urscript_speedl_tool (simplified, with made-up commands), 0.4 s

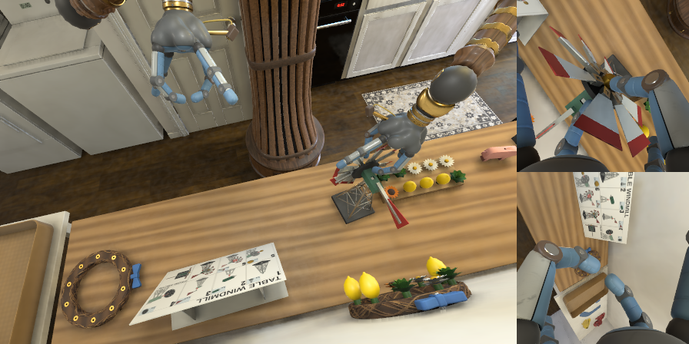R -200 404 404, -6 76 -64, -60 -54 -59, 17, tips 0 -19 163, 146 0 158, 0 18 163, -146 0 157. L 300 679 377, -35 92 -15, -34 2 94, 36, tips 0 28 178, 136 0 166, 0 -28 178, -135 0 167. Base. Camera 1754, -8 88 46, 100 9 0

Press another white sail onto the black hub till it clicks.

right: speedl(in_tool([0.000, 0.000, 0.000, 0.00, 0.00, 0.00]), a=5)
right: rq_move(231)
right: set_thumb([0.000, 0.000, 0.000])
right: set_index([0.000, 0.000, 0.000])
right: set_middle([0.000, 0.000, 0.000])
right: set_ring([0.000, 0.000, 0.000])
left: speedl(in_tool([0.001, 0.001, 0.001, -0.01, -0.10, 0.00]), a=5)
left: rq_move(208)
left: set_thumb([0.000, -0.002, 0.004])
left: set_index([0.015, 0.000, -0.013])
left: set_middle([0.000, 0.000, 0.000])
left: set_ring([-0.014, 0.000, -0.012])
set_base([0.000, 0.000, 0.000])
